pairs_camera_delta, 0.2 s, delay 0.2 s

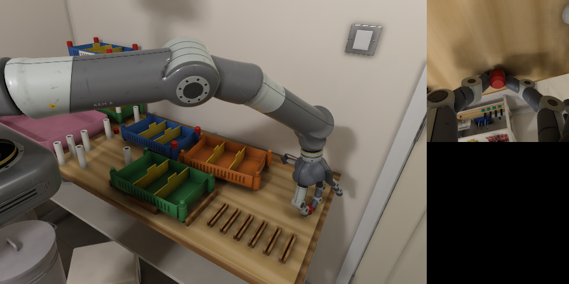R 300 201 842, 12 90 42, 79 -35 51, 20, tips 0 -23 175, 30 115 164, 0 20 177, -30 116 164. Camera 1422, 3 -87 -50

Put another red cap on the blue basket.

position x=+0 y=-6 z=-4 grip=-15 thumb thumb_x=+0 thumb_y=+6 thumb_z=-2 index index_x=+0 index_y=-13 index_z=+8 middle middle_x=+0 middle_y=-11 middle_z=-3 ring ring_x=+0 ring_y=-13 ring_z=+9
